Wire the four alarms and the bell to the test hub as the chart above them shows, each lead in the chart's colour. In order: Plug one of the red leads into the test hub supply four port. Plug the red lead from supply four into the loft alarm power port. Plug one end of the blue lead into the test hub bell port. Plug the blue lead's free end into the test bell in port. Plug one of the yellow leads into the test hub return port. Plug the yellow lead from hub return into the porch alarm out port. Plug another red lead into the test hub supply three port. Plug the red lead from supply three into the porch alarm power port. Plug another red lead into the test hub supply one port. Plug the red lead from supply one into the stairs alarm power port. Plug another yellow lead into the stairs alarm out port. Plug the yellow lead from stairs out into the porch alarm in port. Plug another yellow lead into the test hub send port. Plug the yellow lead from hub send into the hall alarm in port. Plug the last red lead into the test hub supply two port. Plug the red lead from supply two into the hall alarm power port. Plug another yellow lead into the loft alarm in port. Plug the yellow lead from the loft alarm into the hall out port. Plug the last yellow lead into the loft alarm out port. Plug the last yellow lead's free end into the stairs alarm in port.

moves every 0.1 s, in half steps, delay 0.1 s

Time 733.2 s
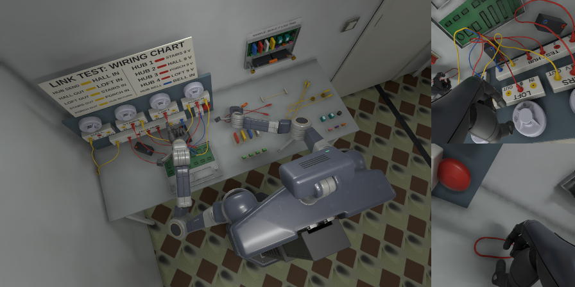C570 R516855420500600501498499600010t518529607i518565608m507543575r490540566l479539560e594794376 L439789376454500589477403488016t515475625i515431625m506456574r490460566l478461560e458801265

R566416507e564484523
R580426510e573488516
R587436513e575492510
R587444513e575492506
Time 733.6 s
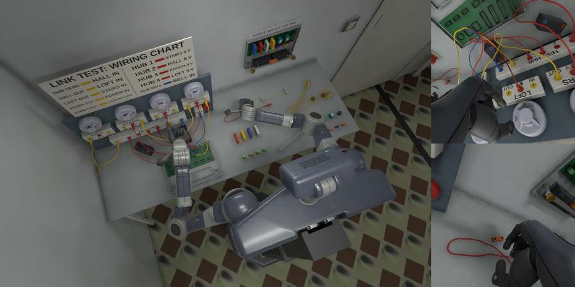C570 R532836422500600501498499600010t518529607i518565608m507543575r490540566l479539560e613791381 L439789376454500589477403488016t515475625i515431625m506456574r490460566l478461560e459801265

R575456510e563492503
R553468508
R529482503
R511492500
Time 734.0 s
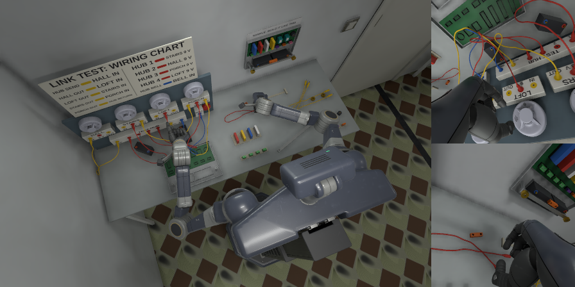C570 R545828424500600500498500600010t518529607i518565608m507543575r490540566l479539560e622790382 L439789376454500589477403488016t515475625i515431625m506456574r490460566l478461560e458801265

hold
hold
hold
R513508510500496500500
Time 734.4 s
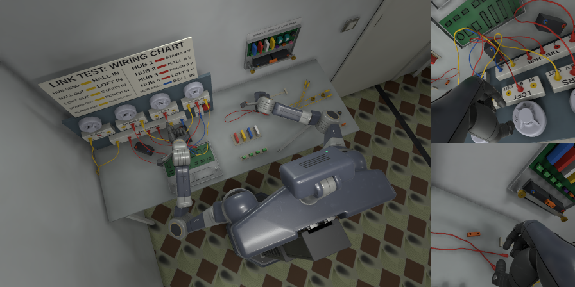C570 R546827424500600500498500600010t518529607i518565608m507543575r490540566l479539560e623790382 L439789376454500589477403488016t515475625i515431625m506456574r490460566l478461560e458801265

R528518522500490500500
R547534540499484502500
R564548555499478502500e563512477
R575554562500474500500e563508475
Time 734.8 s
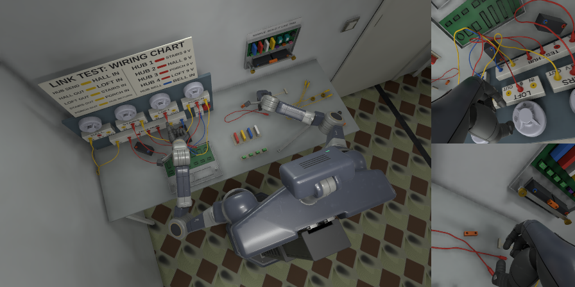C570 R553833431500600500489500599010t518529607i518565608m507543575r490540566l479539560e633792378 L439789376454500589477403488016t515475625i515431625m506456574r490460566l478461560e458801265

R574556563502472501500e553510476
R569558559501474503500e540510479
R561560552499478502500
R542564536500484500500
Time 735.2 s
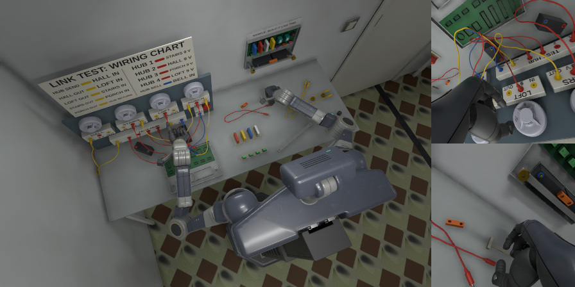C570 R567844443500600500471500596010t518529607i518565608m507543575r490540566l479539560e641794375 L439789376454500589477403488016t515475625i515431625m506456574r490460566l478461560e459801265

R523564518502492501500
R510550506502496501500
R504532500
R501516498
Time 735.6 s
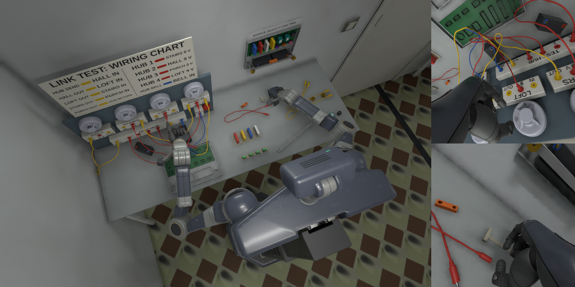C570 R573858449500600500463500593010t518529607i518565608m507543575r490540566l479539560e641798372 L439789376454500589477403488016t515475625i515431625m506456574r490460566l478461560e458801265

hold
hold
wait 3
R500498496
hold
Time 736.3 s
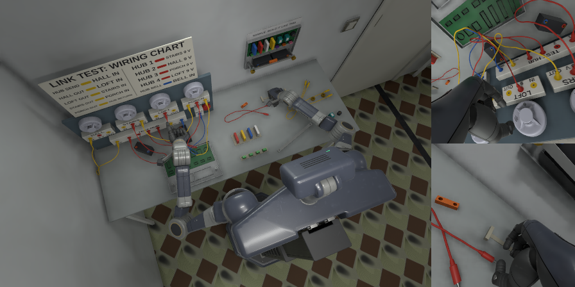C570 R573859449500600500464500593010t518529607i518565608m507543575r490540566l479539560e641798371 L439789376454500589477403488016t515475625i515431625m506456574r490460566l478461560e458801265

hold
R501500498
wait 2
R499506497
R497516497
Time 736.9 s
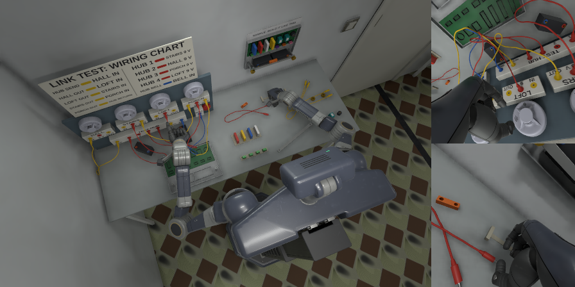C570 R573859449500600500464500593010t518529607i518565608m507543575r490540566l479539560e641798371 L439789376454500589477403488016t515475625i515431625m506456574r490460566l478461560e458801265

R495528496500502500500e488504502
R495538496e484506502
R497538497
R499532497
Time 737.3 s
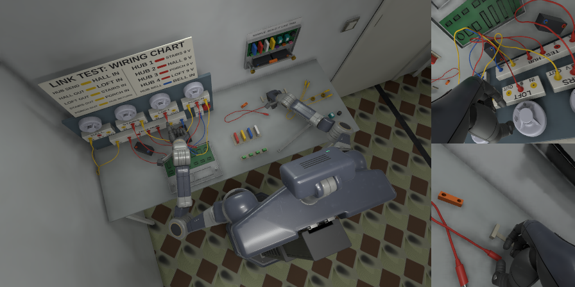C570 R572865448500600500464500593010t518529607i518565608m507543575r490540566l479539560e639800371 L439789376454500589477403488016t515475625i515431625m506456574r490460566l478461560e458801265

R501522498
R503512499
R503504499
hold
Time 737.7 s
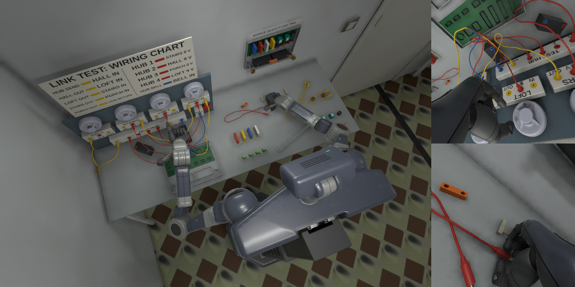C570 R572871448500600500464500593010t518529607i518565608m507543575r490540566l479539560e637801371 L439789376454500589477403488016t515475625i515431625m506456574r490460566l478461560e458801265

R501500498
hold
Rt500504500i501496500
Rt500505500i501495500
hold
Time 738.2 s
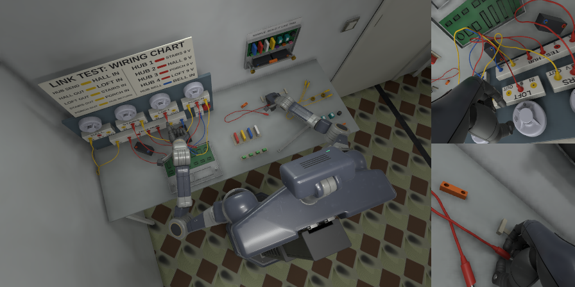C570 R572871448500600500464500593006t518532607i518562608m507543575r490540566l479539560e637802371 L439789376454500589477403488016t515475625i515431625m506456574r490460566l478461560e458801265

Ri500495500
Ri500495500
Rt500501500i500495500
Rt500500499i500498499
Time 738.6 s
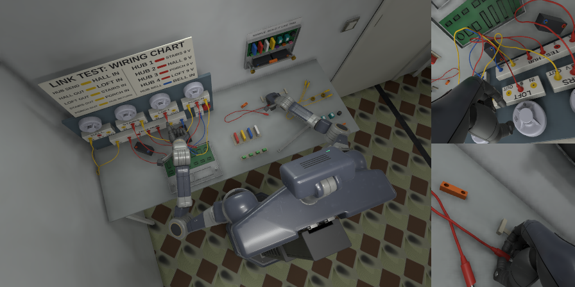C570 R572871448500600500464500593002t518534607i518557608m507543575r490540566l479539560e637802371 L439789376454500589477403488016t515475625i515431625m506456574r490460566l478461560e458801265

Rt501506496i501495496m500500497r500501498l500501498
Rt501511493i502491493r500500497l501500497
Rt501512493i502490493m500500497r500500497l501501497
Rt501512494i502488493m500500497r500500497l501501497 L503498499
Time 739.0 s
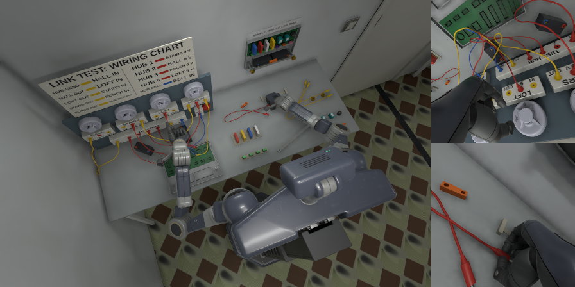C570 R572871448500600500464500593000t518535605i519557607m507543572r490540563l479539557e637802371 L439789376454500589477403488016t515475625i515431625m506456574r490460566l478461560e458801265

Rm500500497r500500497 L514494503500504500500
Rt501511495m500500497r500500497l500500498 L529488509500508500500
Rm500500497r500500497l500500498 L550480520500512500500
R501498498 L570474530500518500500
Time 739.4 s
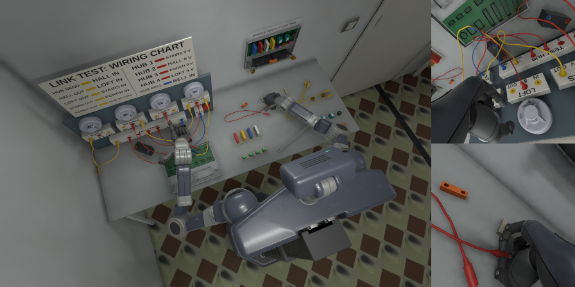C570 R572871448500600500464500593000t517536606i525555607m507543568r490540560l479540554e637802371 L445787379459500591476403490016t515475625i515431625m506456574r490460566l478461560e457800268

R501494498t503512494m500500497r500501497l500501498 L583470535500522500500
R501486498 L587468536500524500500
R499468497m500500497l500501498 L587466536502524501500
R495450496i496489493m500501498r499501499 L587466536502524501500
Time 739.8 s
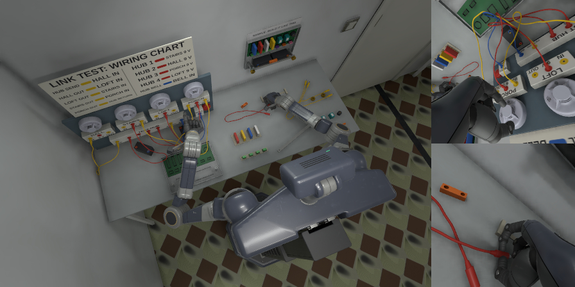C570 R571868448500600500464500593000t517536606i525555607m507543565r490541557l478541552e638801371 L464780388475500597475403494016t515475625i515431625m506456574r490460566l478461560e453795278

R488432493500498500500e509474514 L587468536500524500500
R477422489498494499500e506466522 L586468538500524500500
R463414485499490497500t504512494m500501499r500501499e496464526 L586468538500524500500
R452408481497486497500e486462531 L586468538500524500500
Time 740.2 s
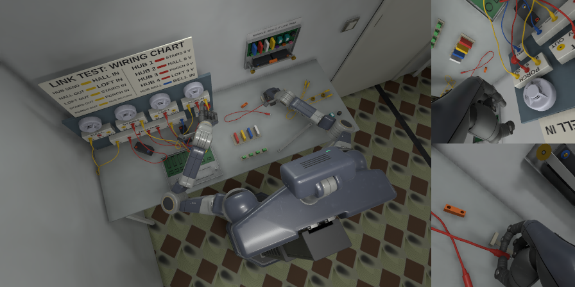C570 R566852446500600500460500592000t518536606i522556608m507545563r490542557l478542551e639795375 L484773397493501600474403499016t515475625i515431625m506456574r490460566l478461560e451787292

R445406481496484499500e480456535 L586468538502524501500
R443406480496482499500e475452535 L584468537503524499500
R444404478496482499500e470450533 L587466536501526498500
R446404479496480499500e466448532 L587466536500526500500
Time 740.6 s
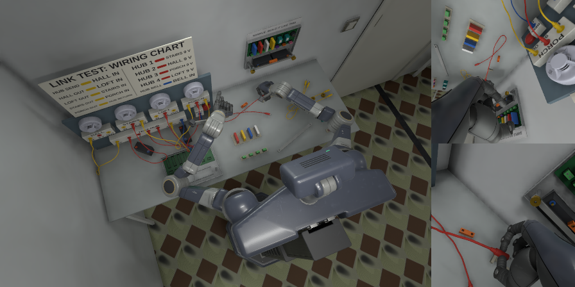C570 R554831442502600497449503586000t519536606i522556608m507545563r490542556l478542551e635784382 L504766406512500599474404503016t515475625i515431625m506456574r490460566l478461560e453780308

R455402482494478498500e467448528 L587468536502524501500
R469400486494474498500e471446525 L588470534502522501500
R485394490493466497500e477442521 L587476524500518500500
R500390496493460495500e478442517 L591486508500514500500
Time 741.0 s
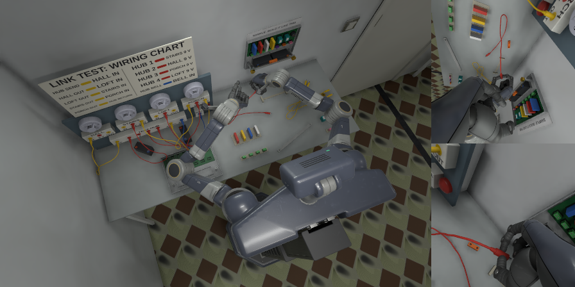C570 R546809439506600494432508573000t519536606i522556608m507545563r490542556l478542551e629772387 L524760413528500596475403507016t515475625i515431625m506456574r490460566l478461560e459773322

R506388496493458495500e474436516 L592496489500508500500
R506388496491456496500e464434514 L592502474500504500500
R506392496491458496500e457434511 L585504469
R506400496493462495500e452432507 L576504472
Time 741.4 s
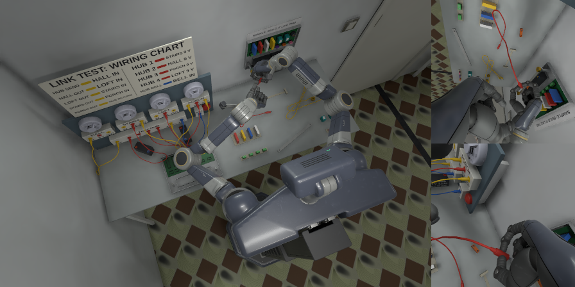C570 R548784439511599491413514547000t519536606i522556608m507545563r490542556l478542551e623758390 L544760410532500595476403509016t515475625i515431625m506456574r490460566l478461560e467770331

R504424495495470496500t503512494i499487492r500501500e458444503 L554500478
R502452494496480499500 L532500485
R501478496 L514500492
R501492498i501488493 L503498497
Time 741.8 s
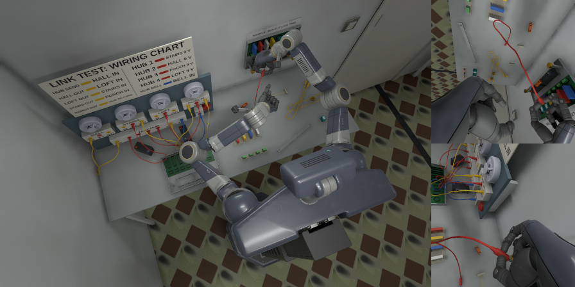C570 R549773439514598490407517532000t520535606i520556608m507545563r490543556l478542551e618750390 L552761407532500595476403509016t515475625i515431625m506456574r490460566l478461560e470768335

hold
hold
hold
hold
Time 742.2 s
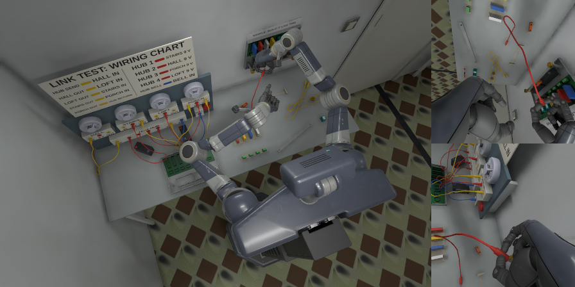C570 R549772439514598490407517532000t520535606i520556608m507545563r490543556l478542551e617750390 L552761407532500595476403509016t515475625i515431625m506456574r490460566l478461560e471768335

hold
R501500496 L498500495
hold
R500500496
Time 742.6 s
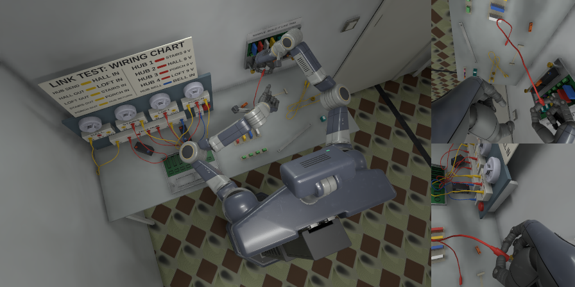C570 R549773439514598490407517532000t520535606i520556608m507545563r490543556l478542551e618750390 L552761406532500595476403509016t515475625i515431625m506456574r490460566l478461560e470768335

L499498497
hold
hold
hold
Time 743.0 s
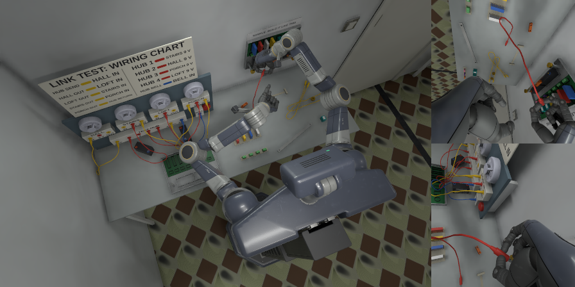C570 R549773439514598490407517532000t520535606i520556608m507545563r490543556l478542551e618750390 L552761407532500595476403509016t515475625i515431625m506456574r490460566l478461560e470768335

hold
hold
hold
hold
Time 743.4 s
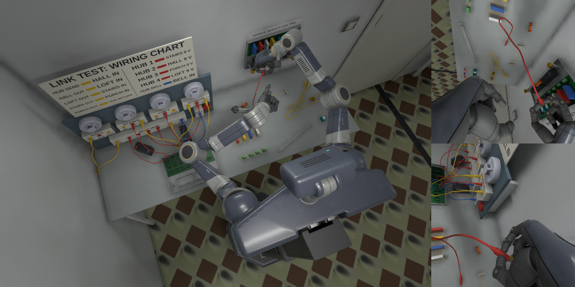C570 R549773439514598490407517532000t520535606i520556608m507545563r490543556l478542551e618750390 L552761407532500595476403509016t515475625i515431625m506456574r490460566l478461560e470768335

hold
L501504509500494500500
L502510522497488501500
L501518541496478500500
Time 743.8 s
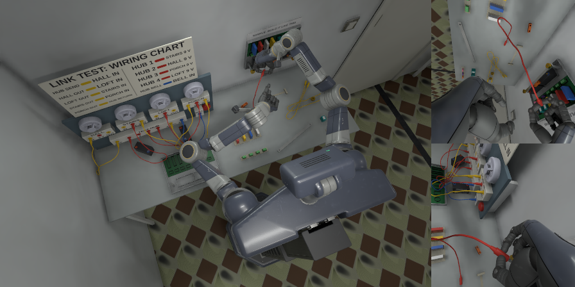C570 R549773439515598490407517532000t520535606i520556608m507545563r490543556l478542551e618750390 L552762409528501596475403508016t515475625i515431625m506456574r490460566l478461560e472768336

L500526556495470502500
L498528559495470502500
L495526556495472502500
L482520545496480500500
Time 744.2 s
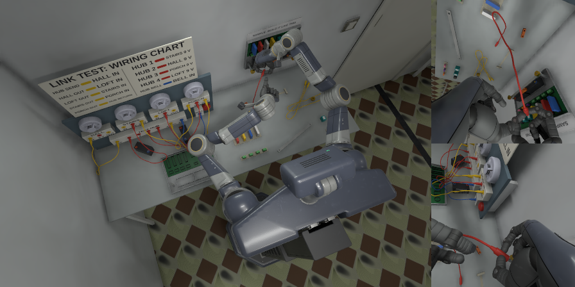C570 R549773439514598490407517532000t520535606i520556608m507545563r490543556l478542551e618750390 L550768423506506600475403507016t515475625i515431625m506456574r490460566l478461560e481766342

Rt501511494i502488491 L474514533498490499500
L477508525
L488502521
Ri503489492 L497500514
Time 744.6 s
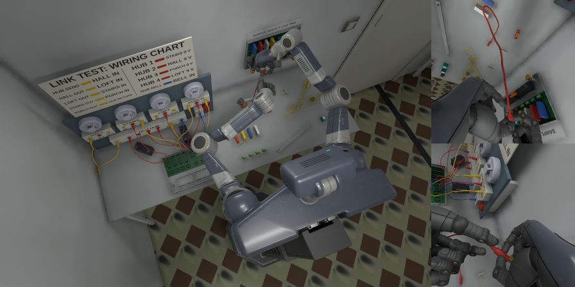C570 R549773439514598490407517532000t520535606i519555607m507545563r490543556l478542551e618750390 L546770430501507600475403507016t515475625i515431625m506456574r490460566l478461560e482766343

L503498508
hold
hold
L499498497
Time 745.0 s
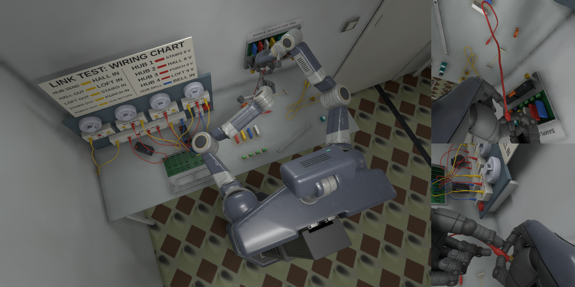C570 R549773439514598490407517532000t520535606i519556607m507545563r490543556l478542551e618750390 L546770431502507600475404507016t515475625i515431625m506456574r490460566l478461560e483766343

hold
Lt500495500i500504500
L499500497t500494500i500505500
L497502497t500494500i500505500
L497502497t500495500i500505500
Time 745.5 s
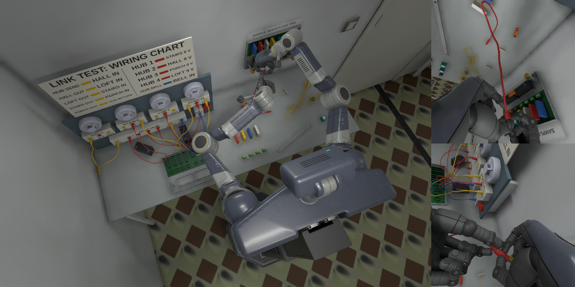C570 R549773439514598490407517532000t520535606i519556607m507545563r490543556l478542551e618750390 L546771431502507600475404507009t515470625i515436625m506456574r490460566l478461560e483766343

Lt500495500i500505500
Rt500511495 Lt500495500i501505500
Lt500495500i501505500
Lt500495500i501505500
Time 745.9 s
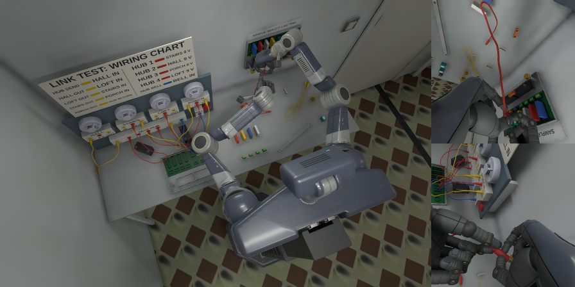C570 R549773439514598490407517532000t520535606i519556607m507545563r490543556l478542551e618750390 L546771431502507600475404507001t515465625i516441626m506456574r490460566l478461560e483766343

Lt500495500i500505500
Lt500499500i500504500
Lt500495498i500505498l501500499
Lt501491496i502508496m500500497r500500497l501500497
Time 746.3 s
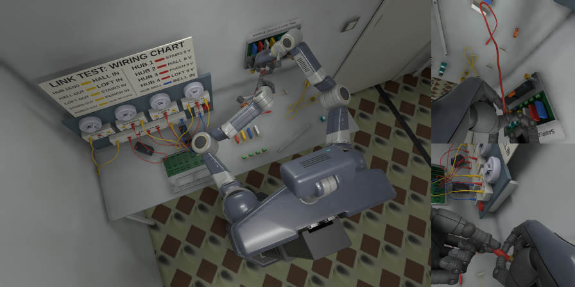C570 R549773439514598490407517532000t520535606i519556607m507545563r490543556l478542551e618750390 L546771431502507600475404507000t515463625i516444626m506456574r490460566l478461560e483766343

Lt501488496i502510496
Lm500500497r500500497l501500497
Rt500509496i502491494 Lm500500497r500500497l501500497
Rt500503499i501497498 Li501510497m500500497
Rt500499500i500501500 Lm500500497r500500497l500500498
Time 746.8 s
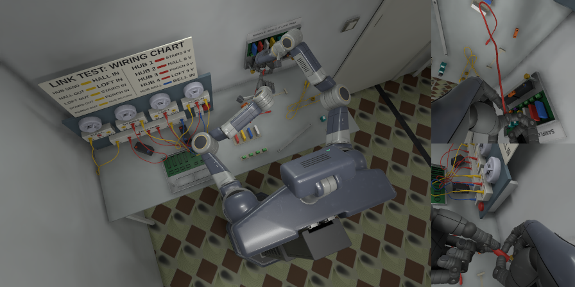C570 R549773439514598490407517532000t520535606i519556607m507545563r490543556l478542551e618750390 L546771432502507600475404507000t515461624i517444626m507456570r490460562l479461556e483766343

Rt500498500i499502500
Rt500497500i499503500 Lm500500497r500499497l500499498
Rt500496500i499504499
Rt499491502i499509500m500499505r500498503l500500503
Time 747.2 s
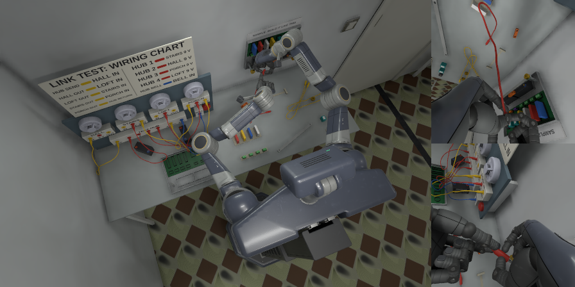C570 R549773439514598490407517532004t520533606i518558608m507545563r490543556l478542551e618750390 L546771431502507600475404507000t515461624i516445626m507456567r490460559l479461554e483766343

Rt498493502m500498507r500499503l500499503 Lm500499498r500499499l500499499
Rt498498500m500499508r500498506l501498506
Rm499500506l500499503
R501498498m499500504l500500503 Lm500500499r499499499
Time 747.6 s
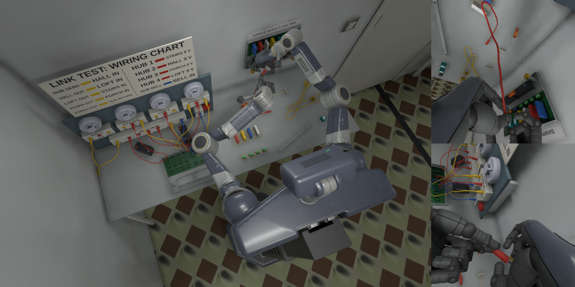C570 R549773439514598490407517532014t518526607i517567608m507543570r490541561l479540556e618750390 L546771431502507600475404507000t515461624i516445626m507455564r490459557l478459552e483766343

R502492501m500500503r500500502l500500502
R504486506m500500502r500500502
R509472514r500500502
R514462520r500500502l500500501 L497500497
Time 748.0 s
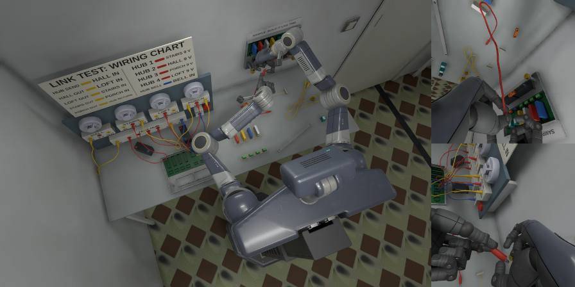C570 R550771440514598490407517532013t518527607i517567608m506544574r490541564l478540558e616747390 L546771431502507600475404507000t515461624i516445626m507455564r490458557l478459552e483766343

R519476518502506501500 L484502492500498500500
R522506511502514501500 L469506486502496501500
R525548503504522501500l501499501 L445514476504492500500
R526582495506528502500e569564499 L426520469506490500500e443524458
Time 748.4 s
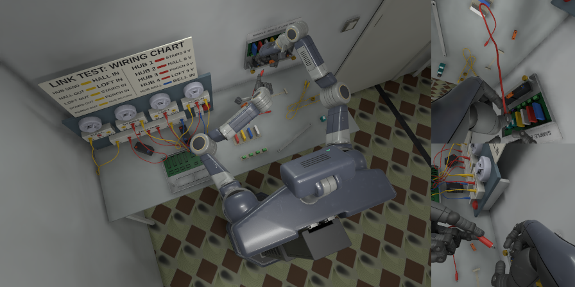C570 R553768444513599490408516537013t518527607i517567608m506544574r490541566l478540559e617746390 L543772430500506600475403506000t515461624i516445626m507455564r490458557l478459552e480767342

R526600489506532502500 L416522467506488500500
R525602486506532502500 L419522466504488500500
R525602486507532503500 L437516473504490500500
R524604488507532505500e550566477 L460510482
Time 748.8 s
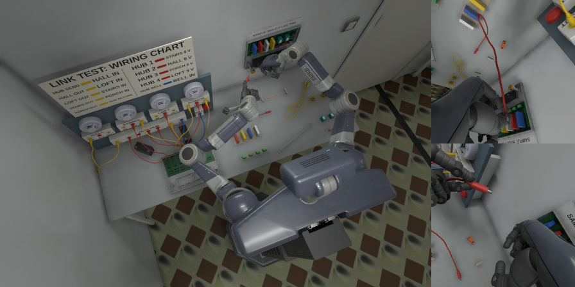C570 R559788443510599491419513557013t518527607i517567608m506544574r490541566l479539560e632761388 L525776424492502600474403500000t515461624i516445626m507455564r490458557l478459552e468774331

R526604489505530504500 L482504491
R528604489506530502500 L497500497500498500500
R526604489507532503500
R526602489506532502500e524560466
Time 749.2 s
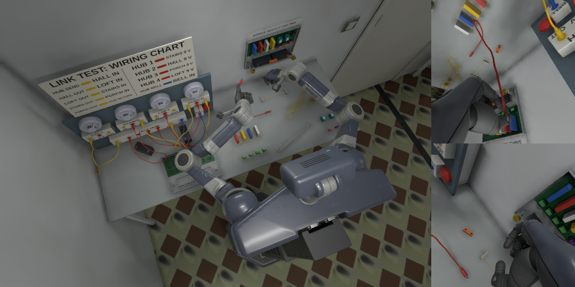C570 R564812441505600494435508576013t518527607i517567608m506544574r490541566l479539560e642776382 L520778422489501599474403498000t515461624i516445626m507455564r490458557l478459552e465776328

R525602486506532502500e518556466
R524602488506532502500e512558464
R521600489506528502500e504560463
R519596490506524502500e497556464
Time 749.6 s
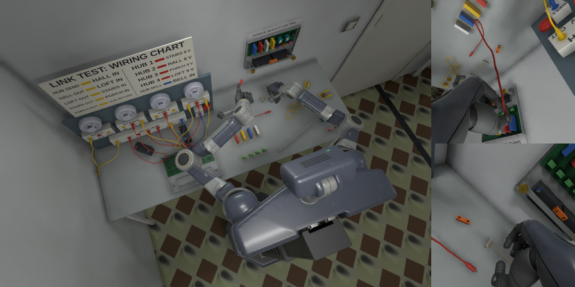C570 R570835439502600497456503590013t518527607i517567608m506544574r490541566l479539560e647790374 L520778422489501599474403498000t515461624i516445626m507455564r490458557l478459552e465775328

R514586492504516501500e492544471
R506572496502508501500e488532480
R503552497e489520489
R500532496e493512495
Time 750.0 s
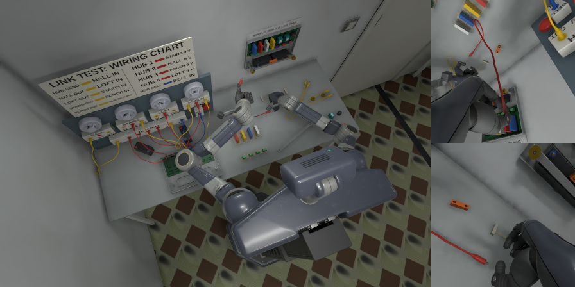C570 R573854439500600499467501595013t518527607i517567608m506544574r490541566l479539560e646800367 L520778422489501599474403498000t515461624i516445626m507455564r490458557l478459552e465775328

R499514497
hold
hold
hold
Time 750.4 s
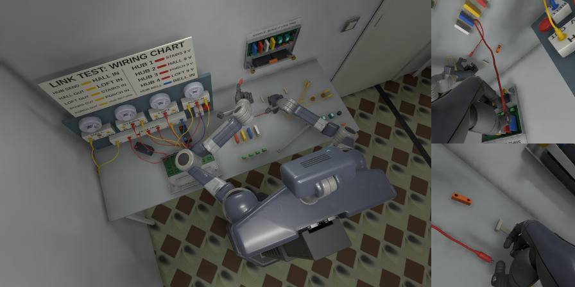C570 R573859438500600500468500595013t518527607i517567608m506544574r490541566l479539560e645802366 L520778422489501599474403498000t515461624i516445626m507455564r490458557l478459552e465776328

hold
hold
R499496497
hold
R500496500
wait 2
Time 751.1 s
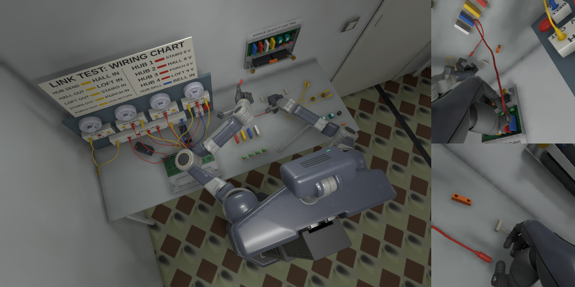C570 R573859439500600500468500595013t518527607i517567608m506544574r490541566l479539560e645801367 L520778422489501599474403498000t515461624i516445626m507455564r490458557l478459552e465776328

R496508494
R492518493
R488530491502498501500
R487538490502496501500
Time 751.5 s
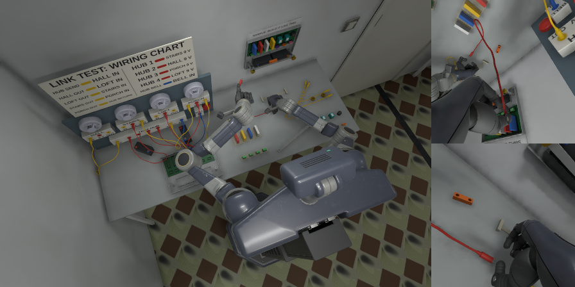C570 R571861438500600500467500595013t518527607i517567608m506544574r490541566l479539560e643803366 L520778422489501599474403498000t515461624i516445626m507455564r490458557l478459552e465776328

R490538492
R495532496
R499524497
R501516498e495498502
